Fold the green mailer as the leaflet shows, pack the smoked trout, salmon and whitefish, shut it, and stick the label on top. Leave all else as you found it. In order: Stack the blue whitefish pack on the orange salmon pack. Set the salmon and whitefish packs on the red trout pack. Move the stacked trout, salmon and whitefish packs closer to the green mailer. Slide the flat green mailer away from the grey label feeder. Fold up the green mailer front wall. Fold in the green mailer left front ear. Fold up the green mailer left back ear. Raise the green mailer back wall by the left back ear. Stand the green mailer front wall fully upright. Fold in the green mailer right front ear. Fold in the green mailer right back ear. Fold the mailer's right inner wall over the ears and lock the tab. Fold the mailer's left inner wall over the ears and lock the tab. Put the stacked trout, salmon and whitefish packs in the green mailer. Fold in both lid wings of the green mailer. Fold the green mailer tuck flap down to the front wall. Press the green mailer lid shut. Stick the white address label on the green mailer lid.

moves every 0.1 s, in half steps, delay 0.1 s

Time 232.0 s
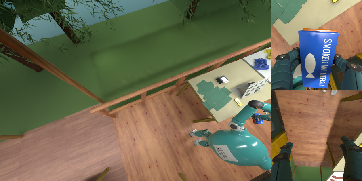C567 R915830192522597514447500585126t500425646i512574647m488574647e894774109 L867829279500600500597500478056t500541645i512467647m488467647e799755307

B504499501
hold
hold
B501500500
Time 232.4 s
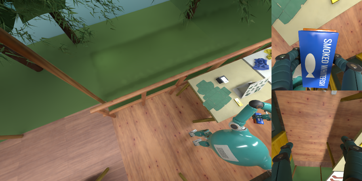C567 R917830192522597514447500585126t500425646i512574647m488574647e895774109 L867829279500600500597500478056t500541645i512467647m488467647e800755307

B502499501
B504499501
B505498501
B506498501
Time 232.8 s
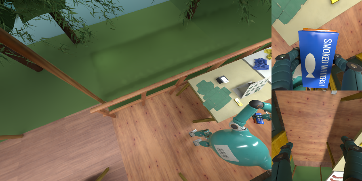C567 R918830193522597514447500585126t500425646i512574647m488574647e897774110 L869829279500600500598500478056t500541645i512467647m488467647e801755307

B507498501
B509498501
B510497502
B510497502
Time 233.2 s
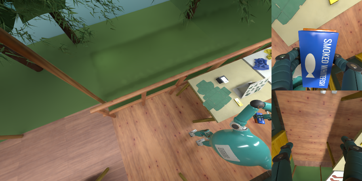C567 R922829194522597514446500584126t500425646i512574647m488574647e901774111 L872829280500600500598500478056t500541645i512467647m488467647e804755308

B510497502
B510497502
B509497502
B509497502
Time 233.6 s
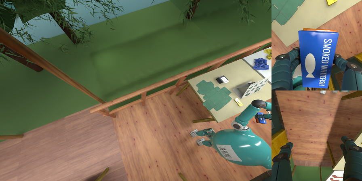C567 R926830195521597514446500584126t500425646i512574647m488574647e906774112 L876829281500600500598500479056t500541645i512467647m488467647e808755308

B509497502
B509497502
B508498501
B506498501
